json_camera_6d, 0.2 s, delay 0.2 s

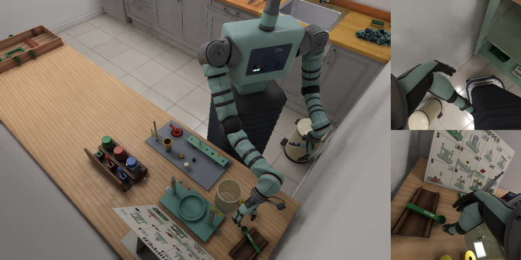R 196 356 930, 6 81 58, -95 23 -22, 46, tips 12 10 104, 18 68 106, 3 68 105. L 516 111 1230, -56 21 80, -52 -84 -14, 81, tips 13 10 103, 18 -89 104, 3 -90 105. Base. Camera 1896, 2 -63 -78
{"right": {"position": [0.196, 0.356, 0.930], "rotation": [0.315, 0.535, -0.784, -0.947, 0.230, -0.224], "gripper": 0.046, "thumb": [0.012, 0.010, 0.104], "index": [0.018, 0.068, 0.106], "middle": [0.003, 0.068, 0.105]}, "left": {"position": [0.516, 0.111, 1.230], "rotation": [-0.644, 0.493, -0.585, -0.516, -0.844, -0.143], "gripper": 0.081, "thumb": [0.013, 0.010, 0.103], "index": [0.018, -0.089, 0.104], "middle": [0.003, -0.090, 0.105]}, "base": [0.000, 0.000, 0.000]}

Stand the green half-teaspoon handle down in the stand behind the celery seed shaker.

{"right": {"position": [0.195, 0.362, 0.936], "rotation": [0.284, 0.520, -0.806, -0.957, 0.208, -0.204], "gripper": 0.046, "thumb": [0.012, 0.010, 0.104], "index": [0.018, 0.068, 0.106], "middle": [0.003, 0.068, 0.105]}, "left": {"position": [0.516, 0.111, 1.230], "rotation": [-0.644, 0.493, -0.585, -0.516, -0.844, -0.143], "gripper": 0.081, "thumb": [0.013, 0.010, 0.103], "index": [0.018, -0.089, 0.104], "middle": [0.003, -0.089, 0.105]}, "base": [0.000, 0.000, 0.000]}
